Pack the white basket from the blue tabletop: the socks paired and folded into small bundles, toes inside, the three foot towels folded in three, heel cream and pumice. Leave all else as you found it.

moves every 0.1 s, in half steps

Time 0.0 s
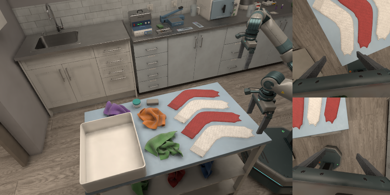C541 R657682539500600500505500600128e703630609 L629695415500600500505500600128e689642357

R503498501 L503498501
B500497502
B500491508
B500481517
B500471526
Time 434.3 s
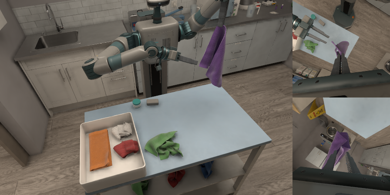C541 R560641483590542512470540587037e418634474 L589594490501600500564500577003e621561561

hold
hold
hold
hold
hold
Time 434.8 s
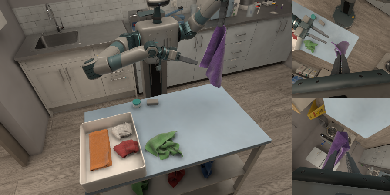C541 R560641483590542512470540587037e418634474 L589594490501600500564500577003e621561561

hold
hold
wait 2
R503500503
R520508508
R539520510
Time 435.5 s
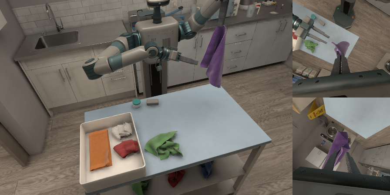C541 R562641483590542512470540587037e418634474 L589594490501600500564500577003e621561561

R553526514
R557528513
R551524513
R542520511
R530514509
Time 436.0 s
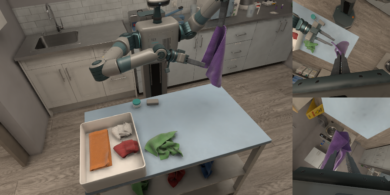C541 R572647485590542512470540587037e428636471 L589594490501600500564500577003e621561561

R521510506e522502495
R512506504e514498497
hold
hold
R499498503500500500488
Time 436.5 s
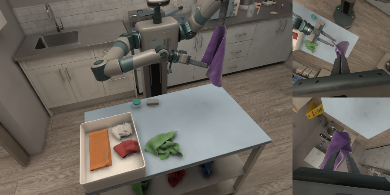C541 R574648486590542512470540587037e431635470 L589594490500600500564500577003e621561561

hold
hold
hold
R499498503500500500488
hold
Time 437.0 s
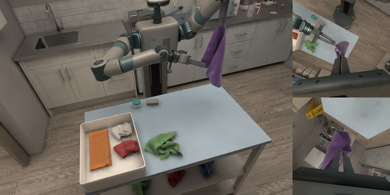C541 R574648486590542512470539587013e431635470 L589594490501600500564500577003e621561561

R499498503500500500493
R499498503500500500493
hold
hold
hold
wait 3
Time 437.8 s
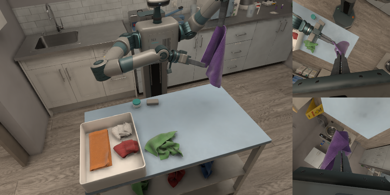C541 R574648485590542512470539587004e430635470 L589594490501600500564500577003e621561561

hold
hold
hold
hold
hold
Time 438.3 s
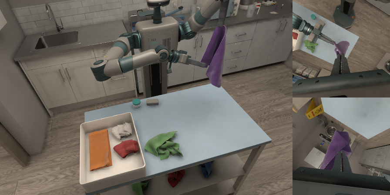C541 R574648486590542512470539587004e430635470 L589594490501600500564500577003e621561561

hold
hold
hold
hold
hold
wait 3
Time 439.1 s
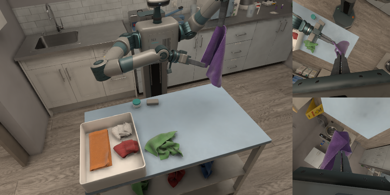C541 R574648486590542512470539587004e430635470 L589594490501600500564500577003e621561561

hold
hold
hold
hold
hold
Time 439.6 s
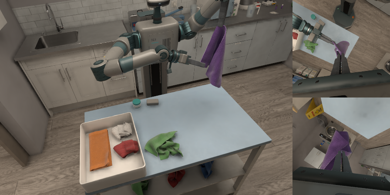C541 R574648486590542512470539587004e430635470 L589594490501600500564500577003e621561561

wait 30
R499496504
hold
hold
R499498503
hold
hold
hold
R486492503500502506500 L504500507501490504500
R473488503500504513500 L510502511504482507500
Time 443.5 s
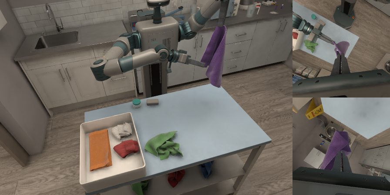C541 R573647486589544512469539587004e430635470 L589594490500600500562500578003e621561561

R463482502497506518500 L514506516506474511500
R460480505497508522500 L515508520506470513500
R456480508497508524500 L511510522507470515500e523508511
R455480511498506526500 L509512522509470514500
R451480512498506526500 L504514524508468516500
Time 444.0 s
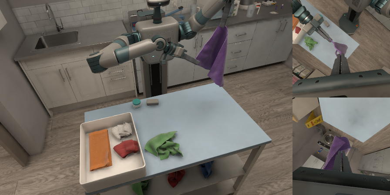C541 R565644486582557507468535588004e427624473 L592596494490599505545500589003e626563564

R449480513499508528500 L500516525508468516500
R446480514499508530500 L497520528508466518500
R443478519498508532500 L494524532506466519500
R441478524499510534500 L489532537507466521500
R440478528499510536500 L487536542506464523500e566540539
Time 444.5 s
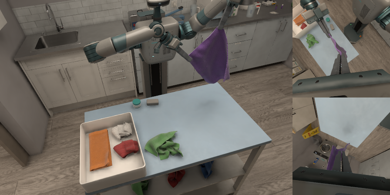C541 R553640490568573502467529590004e426611477 L591602500476597505522500597003e635566570

R439480531500510538500 L487540544504466526500e573548543
R441480530501510540500 L487542544503466527500e580560543
R443484532503510539500 L487546544503470527500e580568543
R448486532503510539500 L485548543501472529500e578574546
R449488532504510537500 L482552542499474530500e580584543
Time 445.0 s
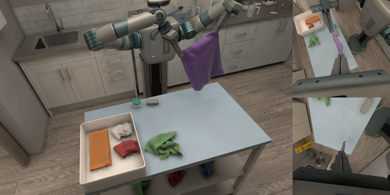C541 R542637496546589499467518593004e429596482 L589611508457590500500500600003e651578580

R452488533504510537500 L480552540499476530500e577588546
R454490532503510535500 L480554540499478530500e567584549
R458492533503508535500 L479552539497482528500
R464496531504508530500e536456520 L480548536496484527500
R470496529503508528500e537462517 L482546534497486524500
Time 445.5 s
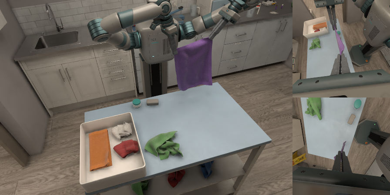C541 R534635502523597499470508595004e435586486 L585622516441580491485500599003e664594591

R473498528503508527500e535466516 L483542531497486522500
R475498525502506525500 L484542528496488520500
R478498524501506523500 L485540526496488518500
R481498525503506520500 L485538526496490518500
R483500525502504518500 L485536524497490516500
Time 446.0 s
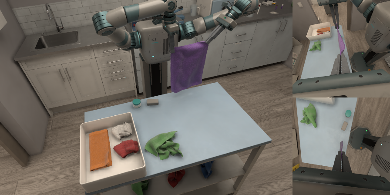C541 R530635507507600500473502596004e442580489 L582631521431570483476500597003e671607601

R484500522501504516500 L487532523496492514500
R489500516500502513500 L491520516
hold
hold
hold
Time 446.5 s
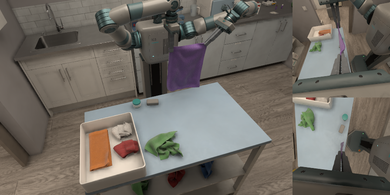C541 R528635509500600500474500597004e446577491 L581635523428567480474500596003e674613605

hold
hold
L497498503
R496498501 L494498502
hold
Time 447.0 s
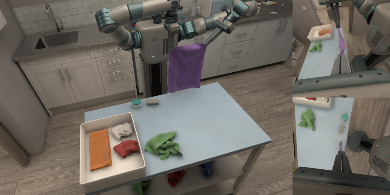C541 R528635509500600500474500597004e446577491 L581635523428567480474500596003e673613605

hold
hold
hold
hold
hold
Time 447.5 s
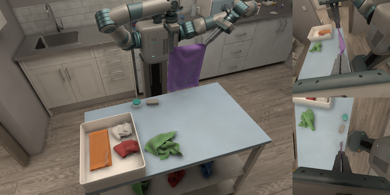C541 R528635509500600500474500597004e446577491 L581635523428567480474500596003e673613605

hold
hold
hold
hold
hold
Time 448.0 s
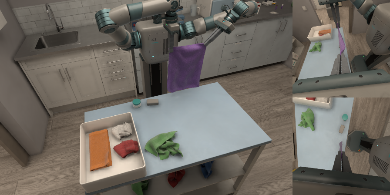C541 R528635509500600500474500597004e446577491 L581635523428567480474500596003e673613605

hold
hold
hold
hold
hold
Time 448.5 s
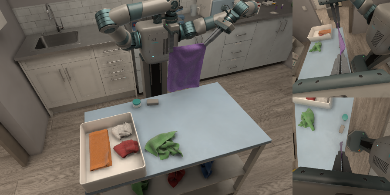C541 R528635509500600500474500597004e446577491 L581635523428567480474500596003e673613605

hold
hold
hold
hold
hold
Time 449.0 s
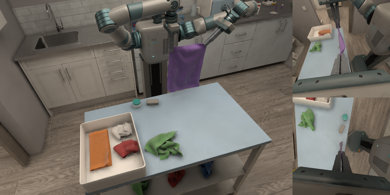C541 R528635509500600500474500597004e446577491 L581635523428567480474500596003e673613605

hold
hold
hold
hold
R494510508 L497512509501500497500
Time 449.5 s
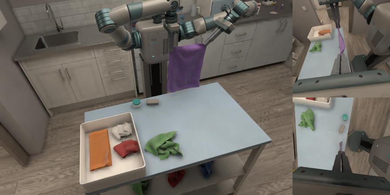C541 R528635509500600500474500597004e446577491 L581635523428567480474500596003e673613605

R494524513 L498524513501500496500
R492536513 L499536515503500495500
R495540510500498500500 L499540511501500496500e502508506
R496544499 L501544502
R499548490 L501548491
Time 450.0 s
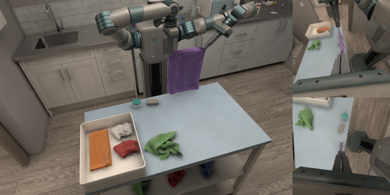C541 R528643511500600500474500596004e446580489 L581643525430569481474500597003e674615607

R502552480 L504552482
R506554473e504530480 L506554473501500497500
R508554468 L506554468
R509554463 L507554464
R508554461 L508554460500500500500
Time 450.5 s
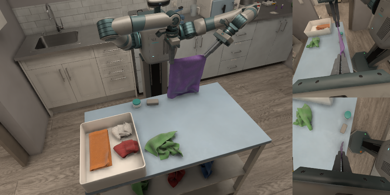C541 R529654504500600500473500596004e447586485 L583654519430569482474500597003e675618603

R511554456502500499500 L511556456e499504466
R511554452 L511554452500500500500e497500459
R512554448504500501500 L512554448502502499500e497498454
R513556443504500501500 L513556443e495500447
R514556441504500501500 L514556441502502499500e493502441
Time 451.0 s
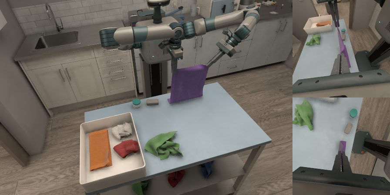C541 R532666494499600503474497596004e449595479 L586666508430569483475498597003e674618595

R513556439504500501500 L516556440e493506441
R515554438504500501500 L515554438502502499500e492508439
R515554438504500501500 L515554438e492512437
R515554438504500501500 L515554438502502499500e491522435
R515554438504500501500 L515554438e491532434
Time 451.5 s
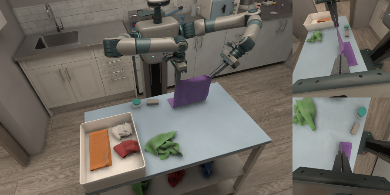C541 R536677480498600507474493596004e452605475 L589678495429569486477497597003e673620583

R513554439504500501500 L516554440503502501500
R514552441504500501500 L514552441
R515552442 L513552443
R513552445503500501500 L513552445500500500500
R514552447503500501500 L512550448
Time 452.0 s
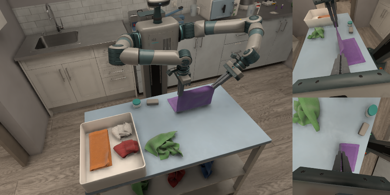C541 R539689468497599510473489596004e456614471 L593689483429569488478495598003e670627571

R512550448 L512550448502502499500e480522441
R513550449504500501500 L512550448e477520438
R513548449 L513550449e478528442
R511550450504502501500 L513548449e480538446
R511548450 L513548449500500500500e481552449
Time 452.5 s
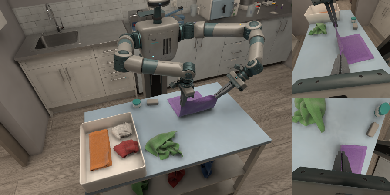C541 R542699457496599514474486596004e462623469 L596700472428569489480494598003e667632560

R511548450503500501500 L511548450502502499500e475548445
R513548449502500499500 L511548450e472546442
R513548449503500501500 L511548450e470542442
R513548449502500499500 L511548452e472548446
R511548452503500501500 L511548452500500500500e467552446
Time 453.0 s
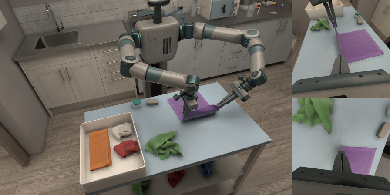C541 R545710446496599516474483595004e469630469 L598710461428569491481493598003e662641550

R511548452 L512548454502502499500e463554445
R511546452503500501500 L511546452e460552442
R511544452502500499500e560542509 L511544452e455552441
R512546454504500501500 L509544453500500500500e454556446
R512542454 L509544453500500500500
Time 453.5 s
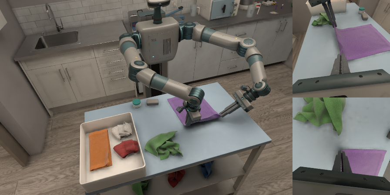C541 R548719436495598519474480595004e479639470 L601719451428569493482492598003e655651540

R511542456 L511544456
R506530468500500500500 L507532470502500499500
hold
hold
L498496501
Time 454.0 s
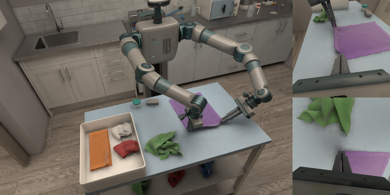C541 R550724431495598520474479594004e488645472 L603725446428569494483491598003e648657533

hold
L498498501
hold
R497500503500500500509 L498498501498500501510
hold
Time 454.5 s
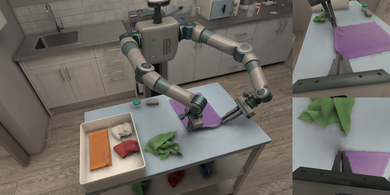C541 R550725431495598520474479594013e488645472 L603725445428569493483491598013e648657533

R494498502500500500520 L500496500500502500512
R496498499 L501494497499502498500
R495486497 L501482496499500496500
R499468496496500499500 L500464494497498492500
R499444496491500499504 L500442494498496488504
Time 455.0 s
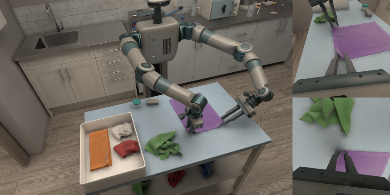C541 R550722430495598519475480595030e488644472 L603722444429570493482492598030e648656533

R499424496488500496500 L500426494500494481500e505438496
R497420497488500496504 L499420498501494478504e504426499
R494428500488500496500 L497428503503496476500
R492438507489500497503 L499438509502496474503
R486448515491500497500 L499448517501496472500
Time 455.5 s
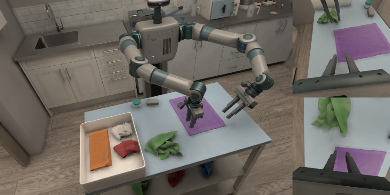C541 R549708430497599510474489596037e481634471 L603708444441581491478495597037e650641534

R482452521491500497503 L500452525503496470503
R475454525491500497500 L500454532502496468500
R470458531491500497504 L499458540503498465504e497424509
R464464537492500496500 L499462547505498465500
R460468543492500496503 L499468553506498462503
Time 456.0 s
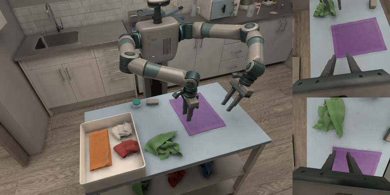C541 R544700435499600503474497596047e469625470 L604700451462592491475499597047e652626538

R457476548492500496500 L499474559508498460500
R461482542 L499482553505500465500
R474490530 L497488535505500477500
R488494515500500500500 L499494517
hold
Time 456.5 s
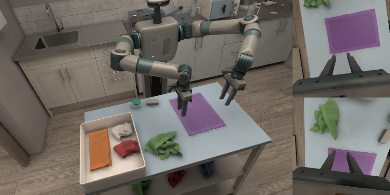C541 R538697441500600500474500597047e458621469 L604697459480598494474500597047e650616540

hold
hold
hold
hold
L496496501
hold
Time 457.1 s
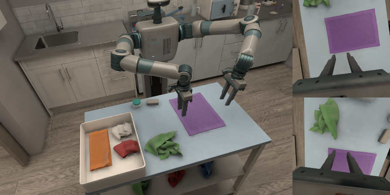C541 R539697441500600500474500597047e458621470 L604697459480598495474500597047e650615540

hold
R508530512 L486528509501500491500e485502482
R518562522 L475560515503500482500e472502467
R525586530 L468584517505500477500e465508457
R523588526 L469588515505500477500e461514452
R520582523 L475582513504500482500e463520453
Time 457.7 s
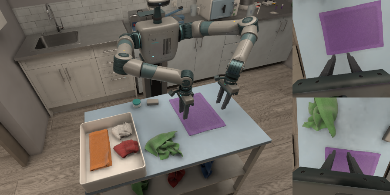C541 R542708445500600500474500597047e461627469 L600708461490599497474500597047e646616535

R516576522 L478574511503500484500e468522460
R513566519 L484566509503500489500e471524463
R507560515 L488560508503500491500
R503552509 L491554505502500493500
R502546506 L493546504
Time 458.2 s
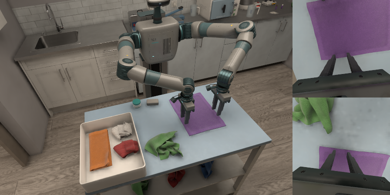C541 R545723448500600500474500597047e464634468 L597723462499600499474500597047e640620528

R501530504 L497530503501500496500
hold
hold
hold
hold
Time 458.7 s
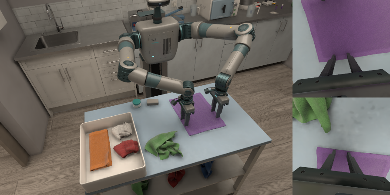C541 R545727448500600500474500596047e465637468 L597727463501600500474500597047e639622527

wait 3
L500498500
R500498500
hold
hold
R499498503
hold
hold
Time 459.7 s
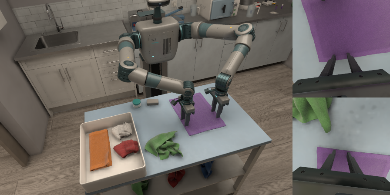C541 R546727448500600500474500597047e465637468 L597727462500600500474500597047e639622527

R498500501 L499502503
R498508501 L499508503
R498514501 L499514503
R499518503 L498516501
R499516503 L498516501
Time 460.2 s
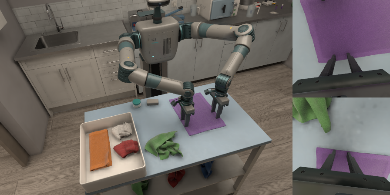C541 R545728448500600500474500597047e465638468 L597728462501600500474501597047e639623527

hold
R499510503 L498510501
R499508503 L498508501
hold
L498506501
R499506503
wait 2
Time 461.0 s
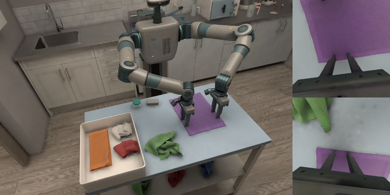C541 R545728448500600500474500597047e466638468 L597728462501600500474500597047e639624526

R499506503500500500495 L499506503500500500494
hold
R499506503500500500497
L499504503
R498506501500500500496 L499504503500500500494
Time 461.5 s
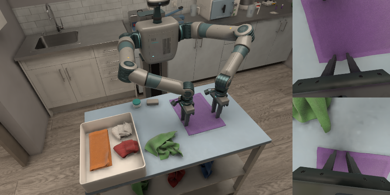C541 R546728448500600500474500597039e466638468 L597728462501600500474500597041e639623526

L499506503
hold
hold
R498506501500500500494 L499506503500500500494
hold
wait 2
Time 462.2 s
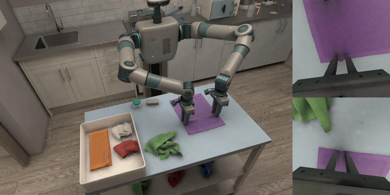C541 R546728448500600500474500597030e466638468 L597728462501600499474501597029e639623526

R497506503500500500494 L499506503500500500494
hold
hold
hold
R499506503500500500494 L499506503500500500494
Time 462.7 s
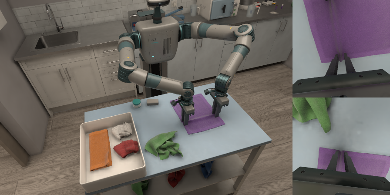C541 R546728448500600500474500597024e465638468 L597728462501600499474501597023e639623526

hold
R498506501
hold
R498506501501500502494 L501506502500500500495
hold
L501506502500500500497
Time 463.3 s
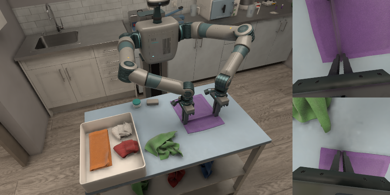C541 R546728448500600500474500597012e466638468 L597728462501600499474501597013e639623527

hold
R496506501500500500494 L499506503502500499495
R496506501500500500494 L499506503502500499495
hold
hold
hold
